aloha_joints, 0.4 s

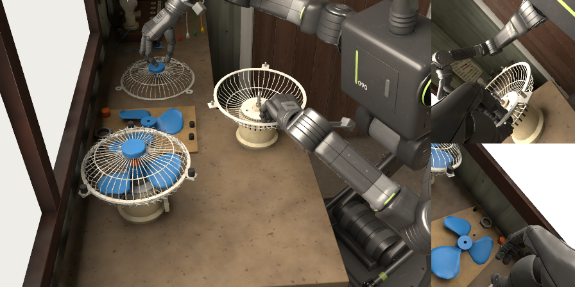R joints 110 66 -75 99 75 -83 36, 555 -367 997, 0 0 -100, 100 -8 0, 20, tips 15 29 124, 23 64 125, 7 65 125, -10 40 66, -22 39 60. L joints 77 36 -55 110 118 -62 -46, 394 -21 946, -6 -49 -87, 30 82 -48, 0, tips 15 -38 124, 21 -51 126, 3 -49 125, -13 -47 121, -27 -52 108. Torso joints 172. Base. Camera 997 760 1698, -37 -67 -64, -87 48 -1
[1.342, 0.620, -0.959, 1.921, 2.064, -1.080, -0.802, 0.00, 0.015, -0.038, 0.124, 0.021, -0.051, 0.126, 0.003, -0.049, 0.125, -0.013, -0.047, 0.121, -0.027, -0.052, 0.108, 1.920, 1.154, -1.305, 1.731, 1.311, -1.456, 0.635, 0.21, 0.015, 0.029, 0.124, 0.023, 0.064, 0.125, 0.007, 0.065, 0.125, -0.010, 0.040, 0.066, -0.022, 0.039, 0.060, 0.172, 0.000, 0.000, 0.000]

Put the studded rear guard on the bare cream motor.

[1.341, 0.617, -0.961, 1.918, 2.060, -1.080, -0.805, 0.00, 0.017, -0.074, 0.104, 0.017, -0.021, 0.109, 0.005, -0.041, 0.121, -0.012, -0.043, 0.119, -0.027, -0.052, 0.109, 1.919, 1.156, -1.305, 1.730, 1.312, -1.454, 0.633, 0.21, 0.015, 0.029, 0.124, 0.024, 0.065, 0.125, 0.006, 0.065, 0.125, -0.010, 0.040, 0.066, -0.021, 0.039, 0.060, 0.172, 0.000, 0.000, 0.000]
